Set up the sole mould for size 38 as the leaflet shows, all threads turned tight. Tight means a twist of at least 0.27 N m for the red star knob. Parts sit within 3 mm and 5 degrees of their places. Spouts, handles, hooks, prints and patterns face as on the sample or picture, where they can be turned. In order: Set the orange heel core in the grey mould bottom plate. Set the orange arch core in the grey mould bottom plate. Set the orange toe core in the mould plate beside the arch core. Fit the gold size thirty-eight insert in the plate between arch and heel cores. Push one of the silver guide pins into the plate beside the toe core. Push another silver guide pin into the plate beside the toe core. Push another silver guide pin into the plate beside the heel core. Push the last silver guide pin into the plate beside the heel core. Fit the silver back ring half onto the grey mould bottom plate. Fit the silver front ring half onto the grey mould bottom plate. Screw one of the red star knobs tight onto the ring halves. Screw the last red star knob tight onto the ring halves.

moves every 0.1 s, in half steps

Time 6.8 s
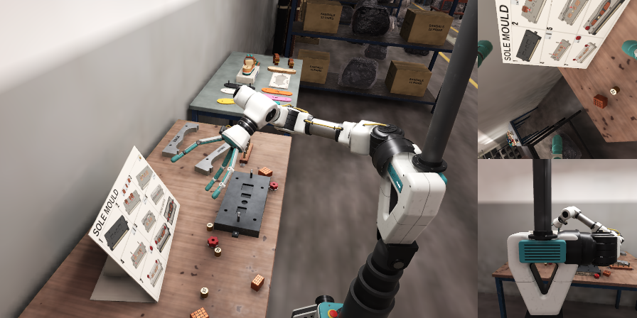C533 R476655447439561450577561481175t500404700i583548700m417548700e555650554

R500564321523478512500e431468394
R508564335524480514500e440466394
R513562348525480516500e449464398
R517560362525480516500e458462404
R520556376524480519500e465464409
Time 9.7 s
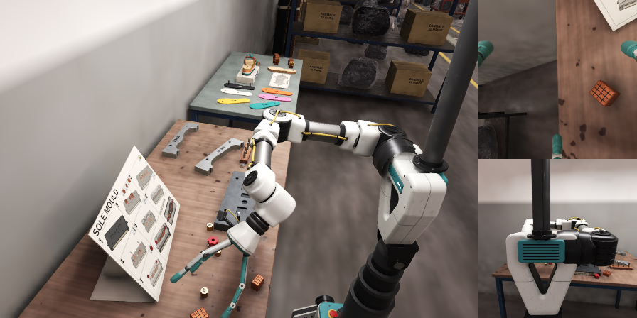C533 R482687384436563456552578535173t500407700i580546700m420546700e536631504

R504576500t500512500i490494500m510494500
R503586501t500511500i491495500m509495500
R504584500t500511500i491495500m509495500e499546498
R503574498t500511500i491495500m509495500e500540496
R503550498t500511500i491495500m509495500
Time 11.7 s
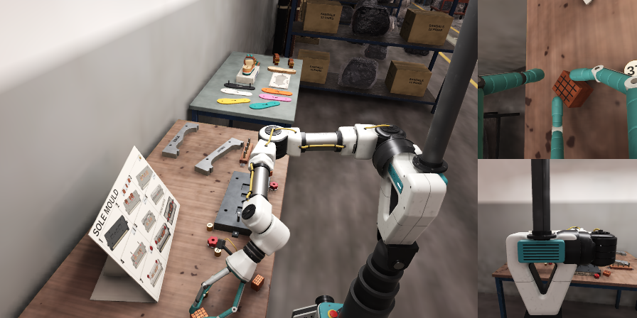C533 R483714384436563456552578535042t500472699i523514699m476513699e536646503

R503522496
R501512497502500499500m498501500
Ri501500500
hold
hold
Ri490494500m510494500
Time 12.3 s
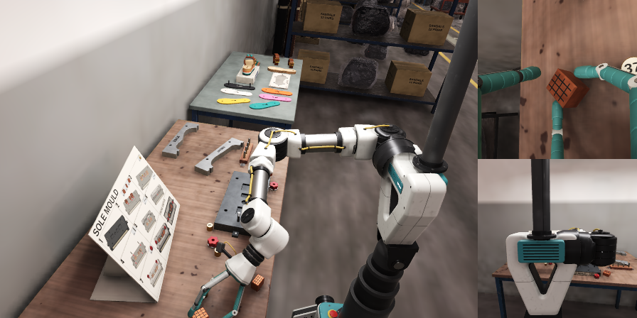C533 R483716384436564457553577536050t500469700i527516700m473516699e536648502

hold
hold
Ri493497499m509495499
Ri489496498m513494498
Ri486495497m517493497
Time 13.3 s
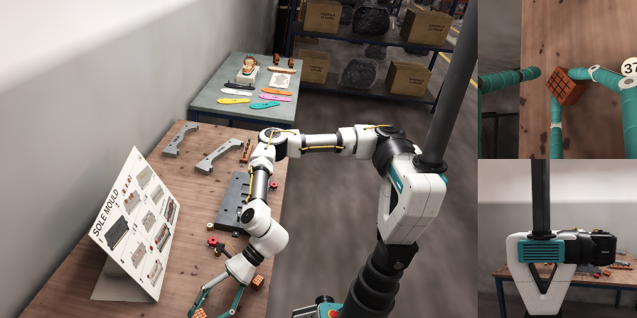C533 R483716384436564457553577536038t500469700i521510701m480510701e536648502

R503480498
R503462498e498476505
R502444499e498464508
R504436503500498500500e499460510
R511438515500494500500e501464530
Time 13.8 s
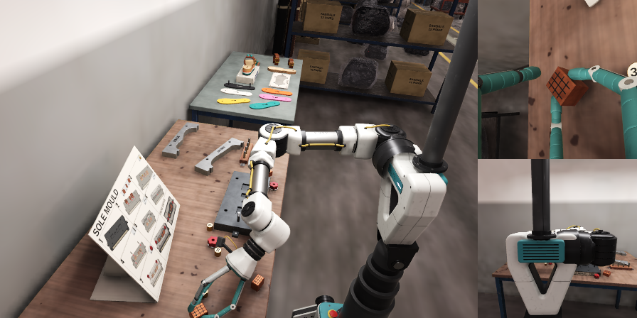C533 R483711384436564457552577536039t500469700i521511701m479510701e536643503

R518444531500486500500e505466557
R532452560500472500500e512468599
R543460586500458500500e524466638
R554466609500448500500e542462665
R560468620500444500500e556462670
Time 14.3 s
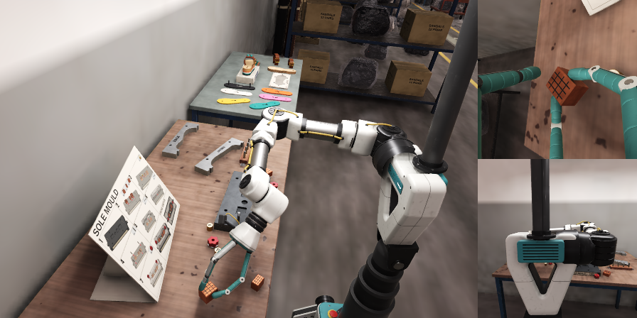C533 R490700396447564444544577547039t500469700i521511701m479510701e539636524

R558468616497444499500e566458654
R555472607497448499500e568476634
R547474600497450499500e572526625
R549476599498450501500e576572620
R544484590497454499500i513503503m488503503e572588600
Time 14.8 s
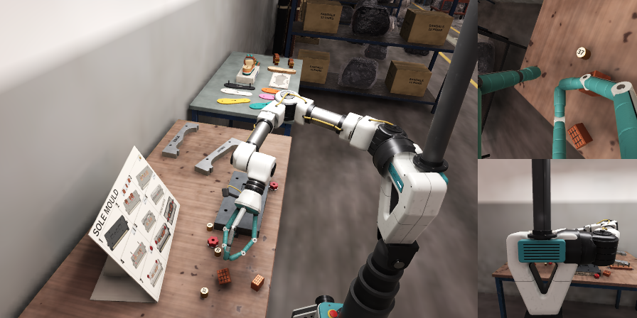C533 R503695419471564428524577559019t500469700i504507696m495507697e553634553

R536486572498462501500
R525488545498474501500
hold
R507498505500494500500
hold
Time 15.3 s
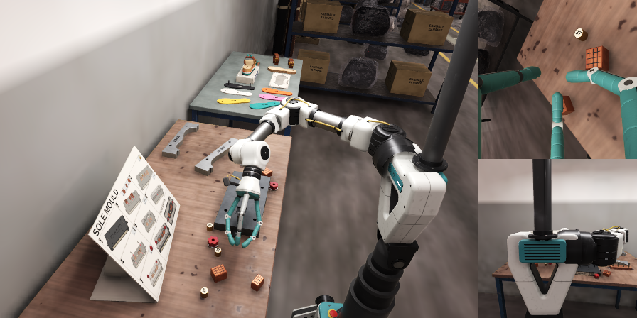C533 R508693429484563424513578561034t500469700i517510699m483510700e561643563

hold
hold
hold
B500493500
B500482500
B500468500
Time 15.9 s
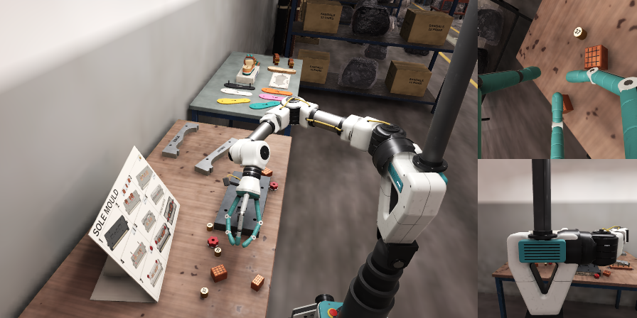C533 R508693430485563424512577562034t500469700i517510699m483510700e561643566

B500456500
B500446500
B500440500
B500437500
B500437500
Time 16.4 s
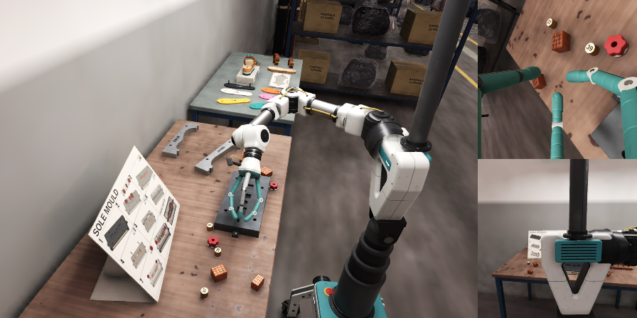C533 R510693461484563424513578561034t500469700i517510699m483510700e564644596

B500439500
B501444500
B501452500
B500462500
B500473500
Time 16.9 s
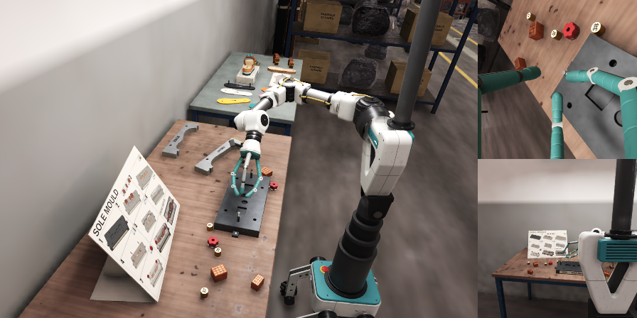C533 R512693490485562423513578561034t500469700i517510699m483510700e565643622

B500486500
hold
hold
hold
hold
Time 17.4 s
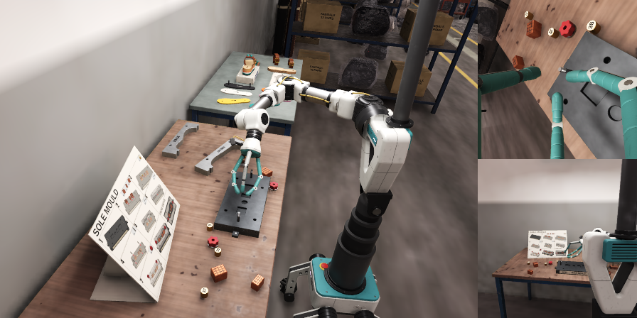C533 R512693491485563424512578562034t500469700i517510699m483510700e564643625

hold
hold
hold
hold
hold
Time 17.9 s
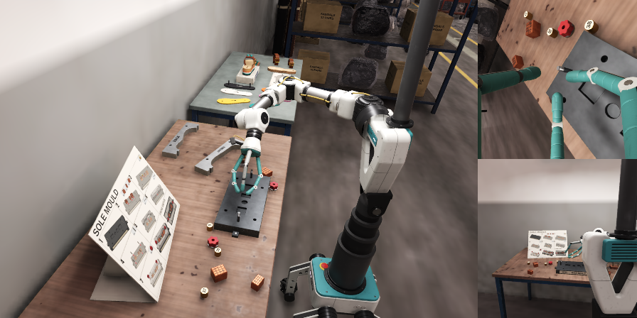C533 R512693492485563424513578561034t500469700i517510699m483510700e565643626

R502498495t500505500i505503500m495503500
R498502480500506500500t500500499i510506500m490506500
R495508459500514500500t500499500i509505500m491505500
R489512428500526500500t500497500
R485516403500534500500m498501500
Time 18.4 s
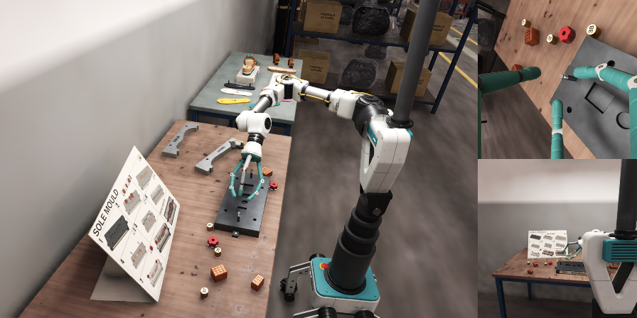C533 R510695485478563425519578560049t500469700i527516699m473516700e562640622

R481516389501538502500e430428395
R481518384503540501500e430446383
R480518383502542499500e434478374
R474518372500546500500e436512353
R470518356498552501500e439536330
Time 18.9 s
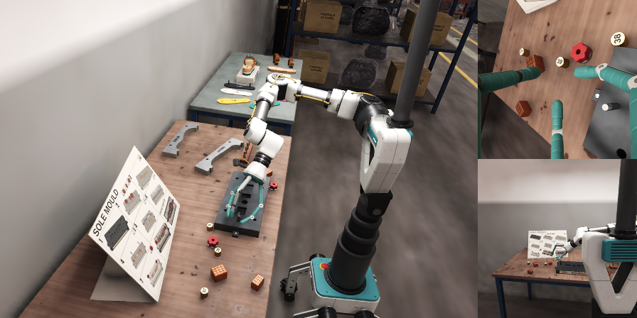C533 R504700461457564436535577553050t500469700i527516699m473516700e547632597

R468520344499558503500e448546305
R467520339499560503500e465546286
R469520343499558503500e486542279
R473520354501552502500e506536290
R480520383500544500500e519530329
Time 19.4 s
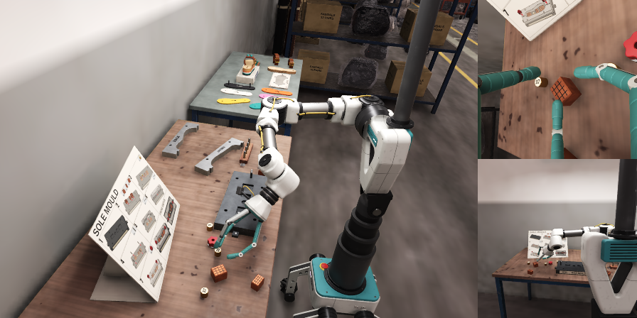C533 R496704430436563457552577535050t500469700i527516699m473516700e540640553

R486516414500532500500
R491510452500520500500
hold
R500500496
hold
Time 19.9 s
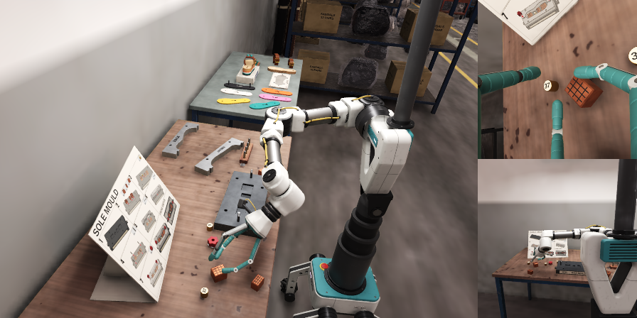C533 R494706422431563465556577529050t500469700i527516699m473516700e543643536

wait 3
R501498502
hold
R501498502
hold
hold
R503508501
R504518500
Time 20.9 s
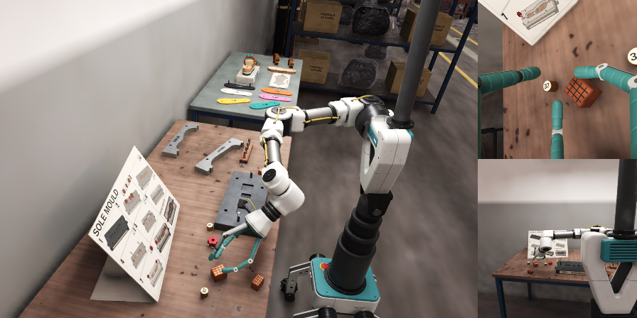C533 R494706422431563465556577529050t500469700i527516699m473516700e543643536

R504534500499500503500
R504544500
R504544500
R502536499
R502520499
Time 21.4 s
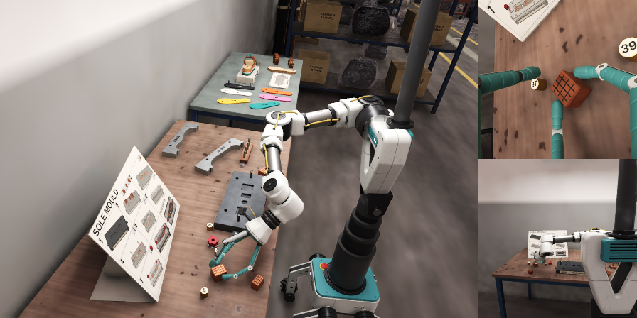C533 R494715422431562464556578529050t500469700i527516699m473516700e543648535

R502508499
hold
hold
Ri490494500m510494500
hold
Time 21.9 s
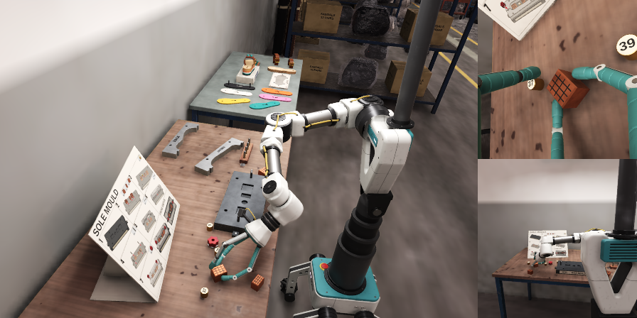C533 R494716422430562464556578529046t500469700i525514699m475515700e544649535

hold
Ri493497499m510495498
Ri490496498m514493497
Ri486495497m518492495
Ri482495496m520492494
Ri477495494m522493492
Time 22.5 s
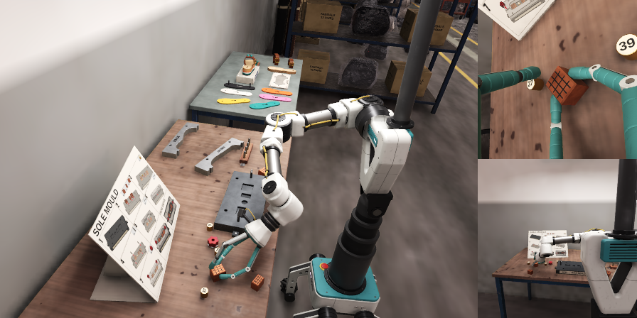C533 R494716422431563464556578529039t500469700i522510701m480509700e544649535

Ri474495492m522495492
hold
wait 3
R503496501
hold
hold
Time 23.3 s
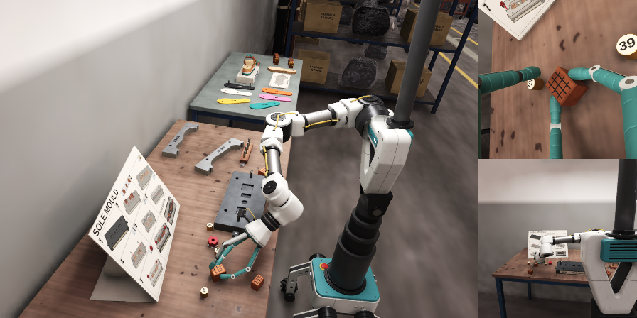C533 R494716422431562464556578529038t500469700i521511701m480509700e544649535

R503480501
R503462501
R502444499
R504434503500498500500
R508430518500494500500
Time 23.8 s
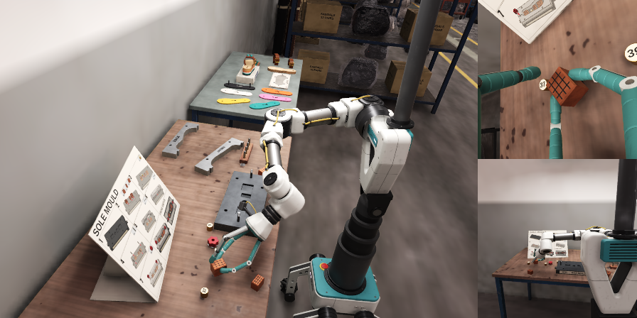C533 R494708422431563464555578529039t500469700i521511701m480509700e543645536

R512432542500486500500e483456564
R516436578500474500500e479456617
R523440611500462500500e482458664
R529444637499452498500e494462703
R535448652499446498500e514464721
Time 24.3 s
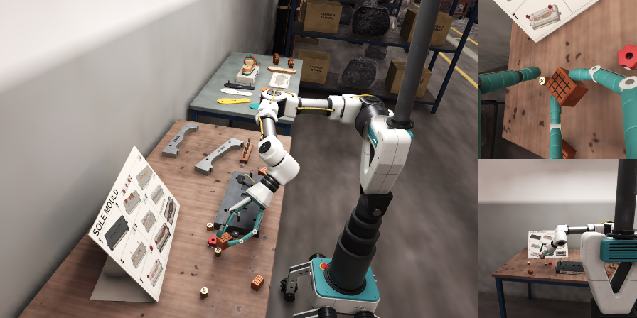C533 R499696441441563449547578541039t500469700i521511701m480509700e540636561

R536456659501444497500e536466723
R538464658502444499500e556472714
R536474650500446500500e569480693
R532482638499448498500e576498668
R528498631497450499500e581538652
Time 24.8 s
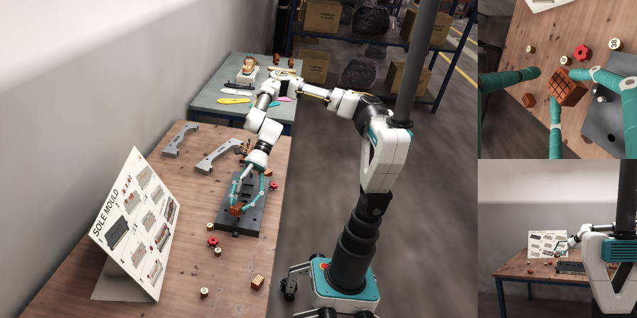C533 R508690472465564431528577557039t500469700i520512701m480509700e550630604

R523514627497452499500
R521548612497458499500
R518582589497466499500
R515584556500476500500
R510556526
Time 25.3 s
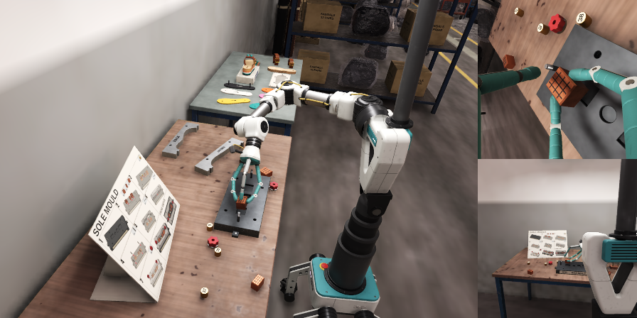C533 R512703492485563424514578562039t500469700i520512701m479509700e564648625

R506520506
hold
hold
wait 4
R503498496
hold
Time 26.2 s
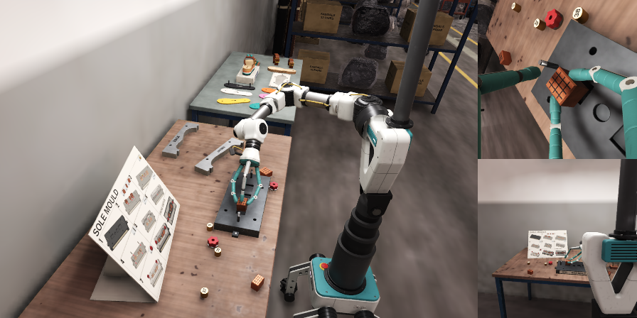C533 R513704492485563424513577562039t500469700i520512701m480509700e565651625

hold
R501496497
hold
hold
R503500498498498508500
R505506497496494514500
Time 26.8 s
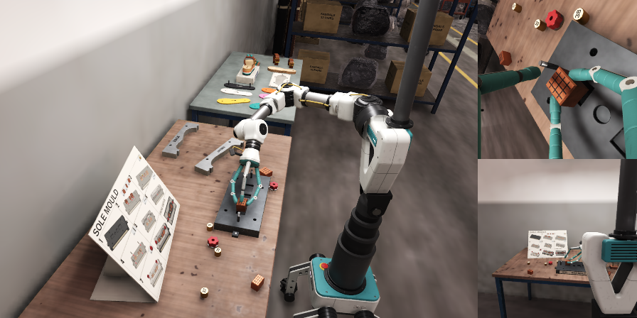C533 R513705492484562423511578562039t500469700i520512701m479509700e565651625

R506510499495494516500
R505510497495494516500
R503510498
R503510498
R503510498
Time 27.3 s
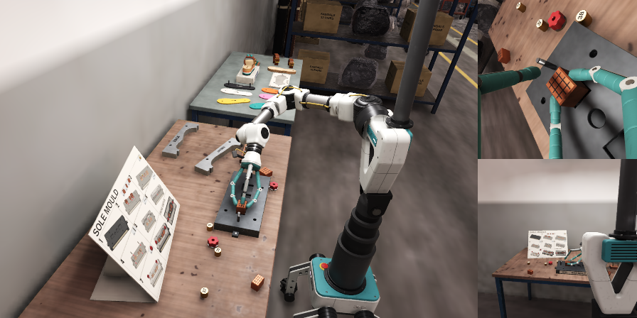C533 R513708491482559421502580560039t500469700i520512701m479509700e567655627

R503510498
R502510499
R502510499
hold
hold
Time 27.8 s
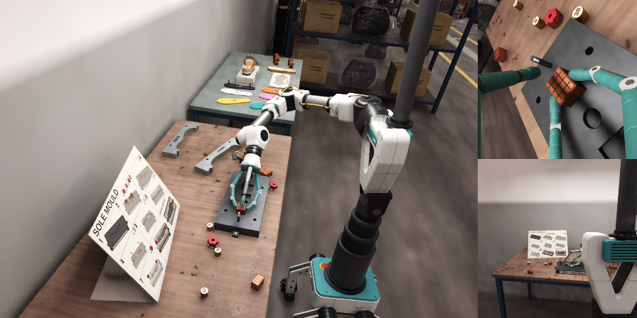C533 R513710491482559421502580560039t500469700i520512701m479509700e568657626

hold
R503498496i497499499m503501500
R503494496i499500500m501500500
R503482496i500501500m500501500
R503468498t500499500i500500499
R503454498t500501500i499500500
R503446496t500502500m501499500e498468505
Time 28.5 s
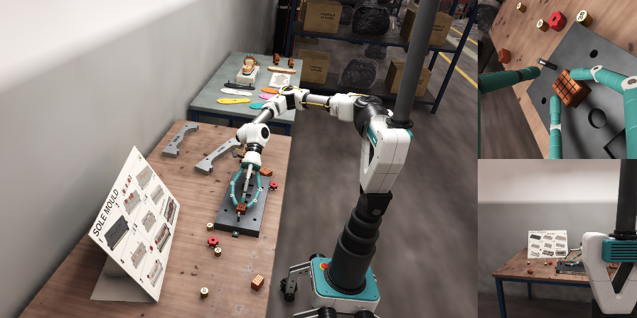C533 R513706491482559421502580560041t500468700i522513700m478510700e567655627

R504448482500502500500t500504500i502501500m498502500
R508454461502506499500i503501499m497503499
R515466429501512497500t500502500m497504499
R519476400501516497500m499502499
R523488377500520496500m500501500
